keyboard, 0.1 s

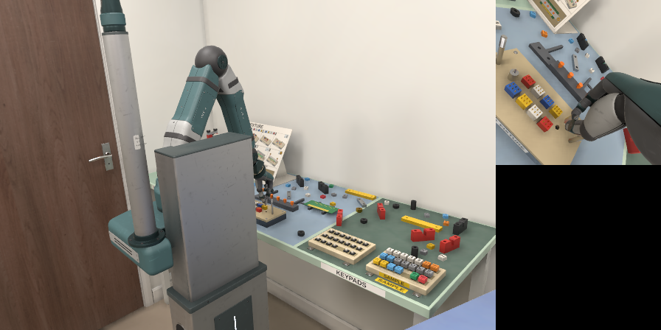R 35 568 1375, 0 100 0, 63 0 78, 1, tips 15 36 124, 16 60 125, 7 45 62. Base. Camera 1518, -2 30 96, 100 6 0

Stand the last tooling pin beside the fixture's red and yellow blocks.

> f2 x1
